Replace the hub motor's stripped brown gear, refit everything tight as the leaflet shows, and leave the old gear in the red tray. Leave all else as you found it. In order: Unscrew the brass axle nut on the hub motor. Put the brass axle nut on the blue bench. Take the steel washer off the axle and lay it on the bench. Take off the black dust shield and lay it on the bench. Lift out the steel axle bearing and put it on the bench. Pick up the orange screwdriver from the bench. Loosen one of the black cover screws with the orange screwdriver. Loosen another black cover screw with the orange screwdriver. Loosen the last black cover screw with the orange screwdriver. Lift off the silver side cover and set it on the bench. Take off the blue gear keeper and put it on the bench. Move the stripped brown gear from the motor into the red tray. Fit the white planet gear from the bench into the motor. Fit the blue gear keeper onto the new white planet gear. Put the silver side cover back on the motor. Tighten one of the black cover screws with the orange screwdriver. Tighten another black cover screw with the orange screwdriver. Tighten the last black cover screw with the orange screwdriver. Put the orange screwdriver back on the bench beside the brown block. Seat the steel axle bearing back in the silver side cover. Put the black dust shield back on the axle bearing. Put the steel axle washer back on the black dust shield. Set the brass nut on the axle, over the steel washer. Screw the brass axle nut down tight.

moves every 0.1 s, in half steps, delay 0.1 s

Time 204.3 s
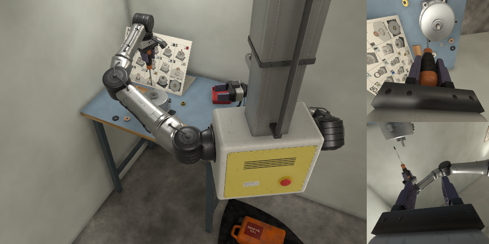C544 R529728536400500490510500400056e645753507 L453702571500600500416500445029e431681496

L522498490500608500500
L524496489500608500500
L524498489500610500500e498488496
L522498488500610500500e497482492
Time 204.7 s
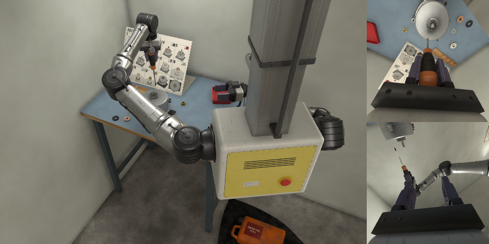C544 R529728536400500490510500400056e645753507 L458702568500600500405500531029e431680495

L521498489500608500500e498492496
L522500490500610500500e499504499
L524502489500610500500e500504503
L524502489500608500500e499504499
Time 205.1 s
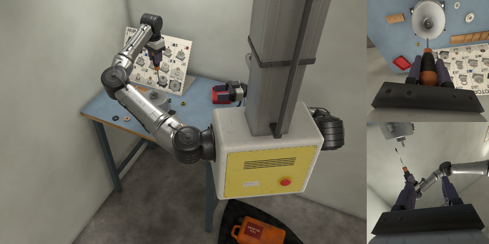C544 R529728536400500490510500400056e645753507 L462702566500600500447500585029e430679495

L522502488500608500500e500506503
L521504489500608500500e500506503
L522506490500610500500e500508503
L522506490500610500500e500498500
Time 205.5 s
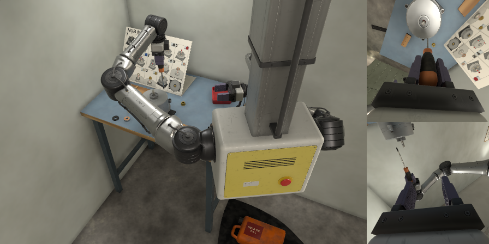C544 R529728536400500490510500400056e645753507 L467703564500600500522500597029e430681495

L521506489500608500500e497488492
L518508489500608500500e497492494
L517510491500608500500e497504497
L517512494500608500500e499510501
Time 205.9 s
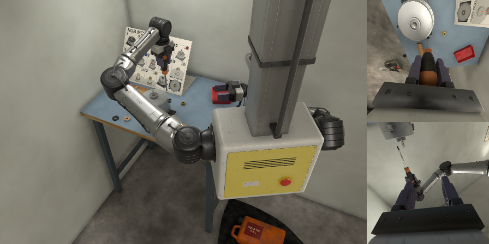C544 R528728536400500490510500400056e645753507 L471705561500600500585500553029e430680494

L514514494500608500500e499512501
L513516495500608500500e499514501
L510516495500594500500e497514500
L506516497500576500500e497512500
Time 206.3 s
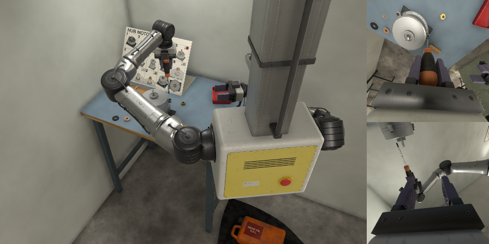C544 R529728536400500490510500400056e645753507 L474708560500600500597500474029e430682495

L501520499499546499500e497514500
L500524500e497514500
L500520500500502500500e496508496
L500514500
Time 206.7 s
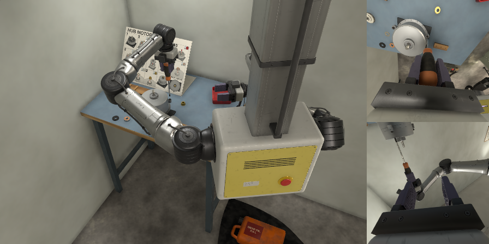C544 R529728536400500490510500400056e645753507 L474712560500600500592500461029e429685494

hold
hold
hold
L499504501
L497510500
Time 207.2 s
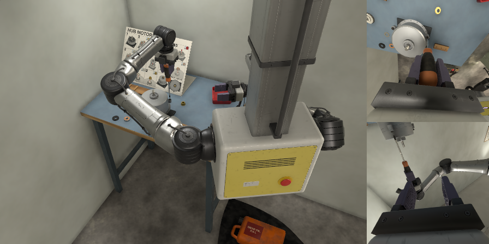C544 R529728536400500490510500400056e645753507 L474714560500600500592500461029e429685494

L499514499
L500514500
L501510501
L500508500500492500500
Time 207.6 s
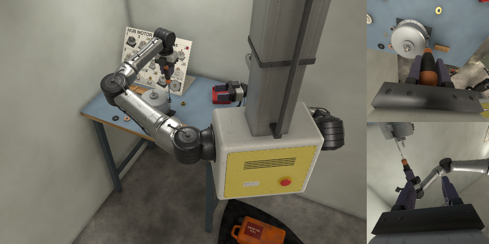C544 R529728536400500490510500400056e645753507 L474716560500600500592500461029e428686494

L499508499500452500500
L497506500500408500500
L497506500500384500500e497494494
L499506499500378500500
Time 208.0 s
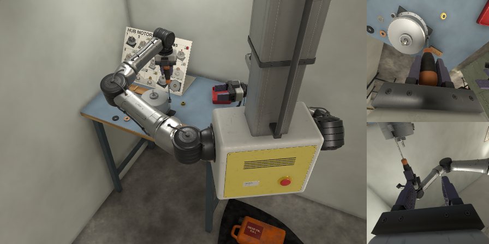C544 R528728536400500490510500400056e645753507 L473716560500600500599500514029e428686494

L499506499500378500500
L499506499500378500500
L497506497500376500500e497496497
L498506496500378500500
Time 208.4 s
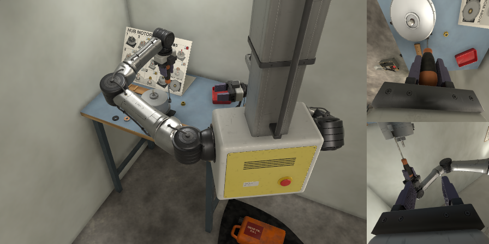C544 R529728536400500490510500400056e645753507 L472716560500600500552500585029e428685493

L498504496500378500500e495492493
L500504497500378500500
L501504496500376500500
L503504497500378500500e497492494
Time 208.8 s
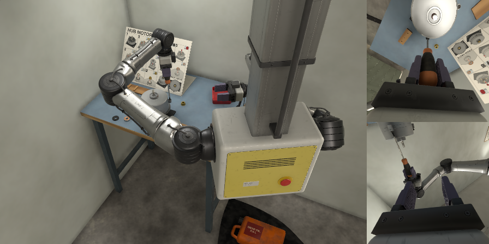C544 R528728536400500490510500400056e645753507 L472716559500600500467500595029e427684492

L503506497500378500500
L503506497500378500500
L503506497500378500500
L504506498500378500500e498492496
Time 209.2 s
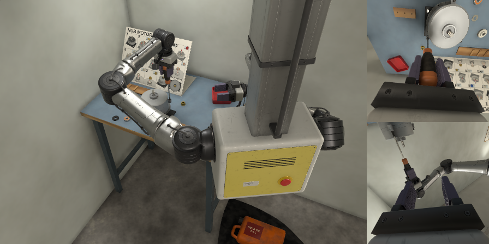C544 R528728536400500490510500400056e645753507 L473716559500600500406500535029e427683492

L503506500500378500500
L503506500500380500500
L504506501500378500500
L504506501500378500500e501490499
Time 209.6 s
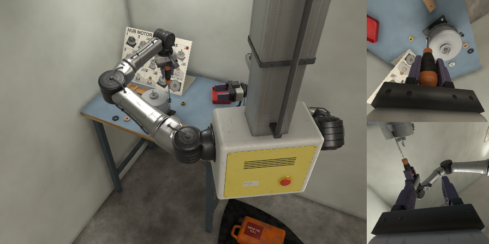C544 R528728536400500490510500400056e645753507 L473716559500600500413500451029e427682492

L503506503500378500500
L501506501500378500500
L501506501501378501500
L500506503500378500500e501490499
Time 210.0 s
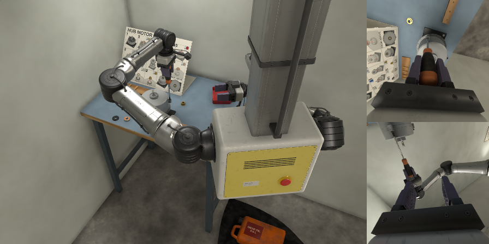C544 R529728536400500490510500400056e645753507 L474716559500600500482500402029e428680492

L500506503500378500500
L500506503500386500500
L501506501500426503500
hold
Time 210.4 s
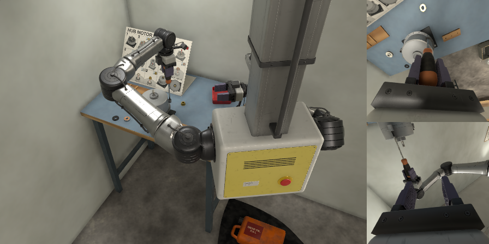C544 R528728536400500490510500400056e645753507 L474716560500600500554500416029e428678492

hold
L499506499500500500500
L499504499
L500498500500502500500
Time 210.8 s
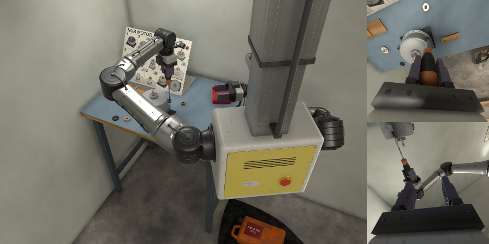C544 R528728536400500490510500400056e645753507 L474716560500600500556500417029e428678492

L500492500500512500500
L501490499500554500500
L500494497500596500500e499500499
L501500496500618500500
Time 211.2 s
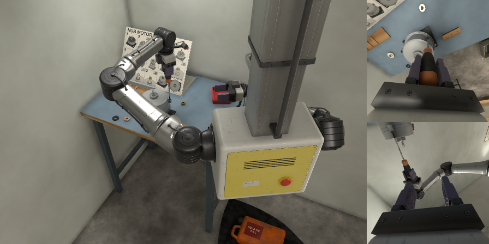C544 R529728536400500490510500400056e645753507 L474715559500600500512500401029e428678492

L501500496500622500500
L498500496500624500500e499508501
L497498497500624500500
L496498499500624500500
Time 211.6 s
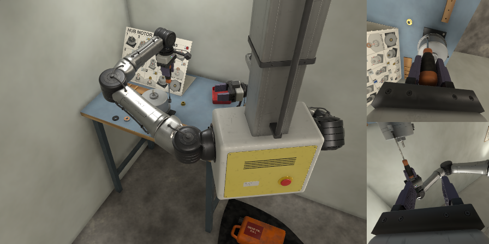C544 R529728536400500490510500400056e645753507 L474715559500600500438500422029e428680492

L496500499500622500500e497504497
L496500499500624500500
L497500500500624500500
L496500502500624500500
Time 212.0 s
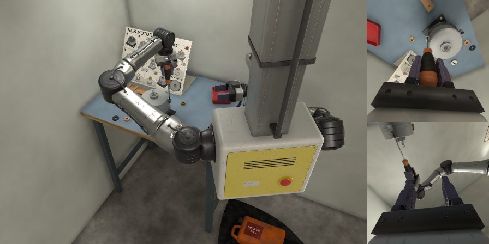C544 R528728536400500490510500400056e645753507 L473715558500600500400500499029e427682492

L496500502500624500500e499502499
L496500502500624500500
L497498503501624501500
L499500504501624501500
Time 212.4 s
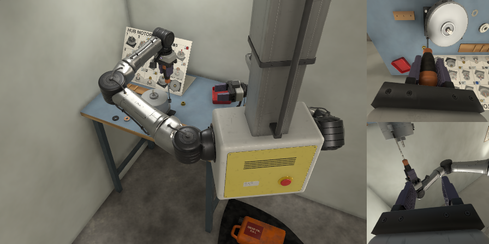C544 R528728536400500490510500400056e645753507 L472715559500600500437500578029e427683492

L500500503500624500500e500504500
L500500503500624500500
L502498504500624500500
L502500504500624500500e505504507
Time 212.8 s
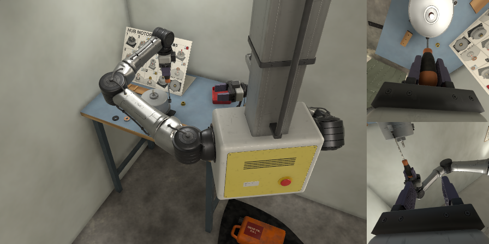C544 R528728536400500490510500400056e645753507 L472715560500600500533500595029e428685493

L503500503500620500500
L501500501500602500500
L501502501500578500500
L501506501500546500500
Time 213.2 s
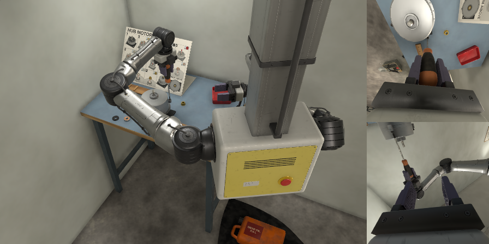C544 R529728536400500490510500400056e645753507 L473715560500600500582500558029e428686494

L500512500500510500500
L499510499500454500500e499496499
L499504499500408500500e497490494
L497504497500384500500
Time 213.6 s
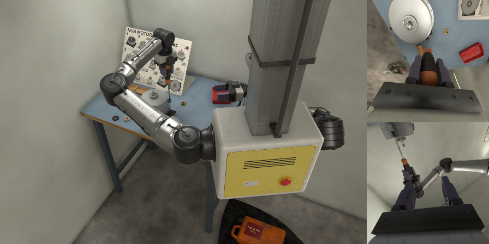C544 R528728536400500490510500400056e645753507 L472716560500600500565500576029e428685493

L498504496500378500500
L498504496500378500500e495494493
L500504497500378500500
L500504497500378500500
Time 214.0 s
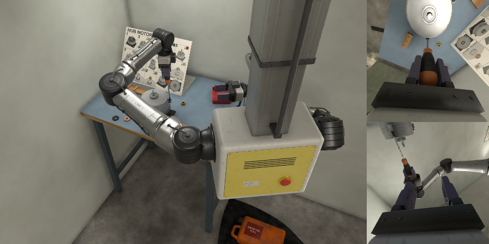C544 R528728536400500490510500400056e645753507 L472716559500600500485500599029e427684493

L501504496500378500500
L503504497500378500500e497492494
L503504497500378500500
L503506497500378500500
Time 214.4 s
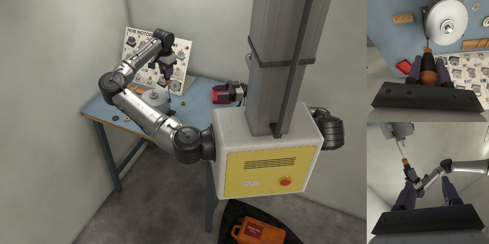C544 R528728536400500490510500400056e645753507 L473716559500600500415500552029e427683492

L504506498500378500500
L503506500500378500500e500490497
L503506500500378500500
L503506500500378500500
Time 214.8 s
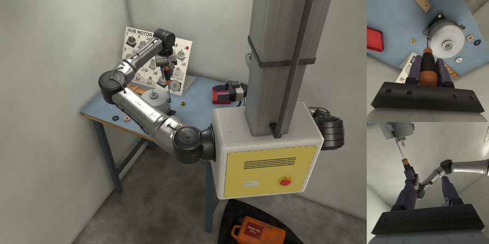C544 R528728536400500490510500400056e645753507 L473716559500600500405500469029e427682492

L503506500500378500500
L501506501500378500500e503494503
L503506503500380500500
L502506504500380500500
